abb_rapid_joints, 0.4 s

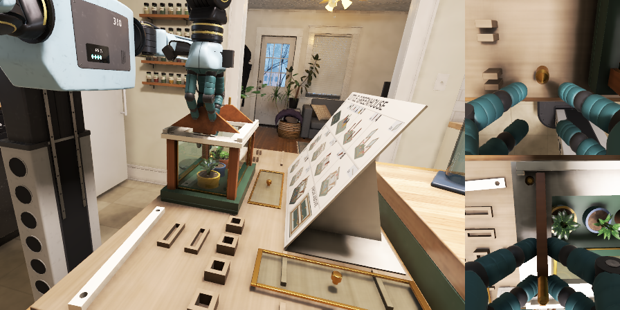R joints 109 39 -102 110 -76 83 159, 427 -108 220, 0 3 -100, 1 100 3, 1, tips 19 -9 130, 19 8 131, -19 9 130, -19 -9 130. L joints 90 60 -111 133 -105 75 -15, 335 186 73, 0 0 -100, -1 -100 0, 25, tips 19 20 131, 19 -20 131, -19 -20 131, -19 20 131. Torso joints 724. Base. Camera 591 -596 295, -19 93 -30, 97 22 7
T_ROB_R: MoveAbsJ [109.0,39.3,-102.3,110.5,-75.9,83.4,159.3], vmax, fine, tool0;
T_ROB_R: g_MoveTo 1.1;
T_ROB_R: Set_thumb [18.7,-8.9,129.9];
T_ROB_R: Set_index [18.6,8.4,130.8];
T_ROB_R: Set_middle [-18.6,8.7,130.3];
T_ROB_R: Set_ring [-18.6,-8.6,130.2];
T_ROB_L: MoveAbsJ [90.1,59.9,-111.3,132.9,-105.0,74.6,-15.4], vmax, fine, tool0;
T_ROB_L: g_MoveTo 24.5;
T_ROB_L: Set_thumb [18.7,20.4,131.1];
T_ROB_L: Set_index [18.6,-20.4,131.0];
T_ROB_L: Set_middle [-18.6,-20.2,131.1];
T_ROB_L: Set_ring [-18.6,20.3,131.1];
Set_torso [724.0];
Set_base [0.0,0.0,0.0];

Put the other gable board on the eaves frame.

T_ROB_R: MoveAbsJ [107.7,39.4,-103.3,110.9,-77.5,82.0,159.5], vmax, fine, tool0;
T_ROB_R: g_MoveTo 0.0;
T_ROB_R: Set_thumb [18.7,14.2,116.8];
T_ROB_R: Set_index [18.6,-27.5,104.3];
T_ROB_R: Set_middle [-18.6,-25.1,106.0];
T_ROB_R: Set_ring [-18.6,25.7,105.9];
T_ROB_L: g_MoveTo 24.6;
T_ROB_L: Set_thumb [18.7,20.4,130.8];
T_ROB_L: Set_index [18.6,-20.5,130.8];
T_ROB_L: Set_middle [-18.6,-20.4,130.9];
T_ROB_L: Set_ring [-18.6,20.6,130.8];
Set_base [0.1,0.1,0.0];
